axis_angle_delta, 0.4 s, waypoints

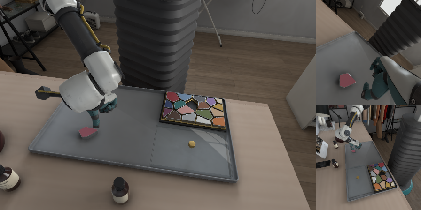R 129 -562 68, 0 0 -100, -52 85 0, 26, tips 15 19 108, 16 76 108, 6 44 74, -10 40 66, -21 39 59. Base. Camera 498 -823 544, -37 62 -70, 83 55 5

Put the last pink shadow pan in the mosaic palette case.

position: -1.9 -2.1 0.5; rotation: -0.01 0.03 1.00 14.1; gripper: 2.8; thumb: 0.0 -0.2 -0.1; index: 0.0 0.1 0.0; middle: 0.0 0.0 0.0; ring: 0.0 0.0 0.0; little: 0.0 0.0 0.0
base: 0.0 0.0 0.0
